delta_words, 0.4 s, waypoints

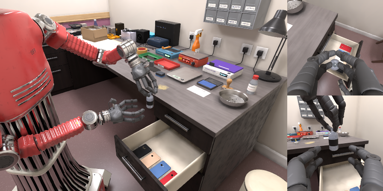R -27 523 724, 92 0 40, 40 0 -92, 72, tips 18 -44 147, 18 44 147, -18 44 147, -18 -43 147. L 41 442 751, 50 82 -28, -48 0 -88, 0, tips 18 8 146, 18 -5 146, -18 -13 147, -18 13 147. Camera 874, 0 52 85, 100 0 0

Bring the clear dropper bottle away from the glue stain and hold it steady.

R right 0 open 1t500500500i500500500m500500500r500500500 L left 50 down 17 near 31 cw 3t500497499i500503498m500506498r500494498
